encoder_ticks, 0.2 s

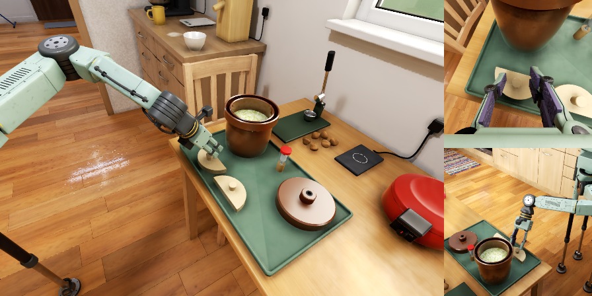R joints -48 102 91 117 -65 -81 92, 791 -48 85, 56 15 -82, 26 -97 0, 45. Torso joints 581. Camera 515 -507 569, 43 60 -67, 85 -53 6
1507,3214,3079,3375,1305,1122,3092,45,581

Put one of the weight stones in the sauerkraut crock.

1509,3199,3109,3379,1334,1137,3077,40,581
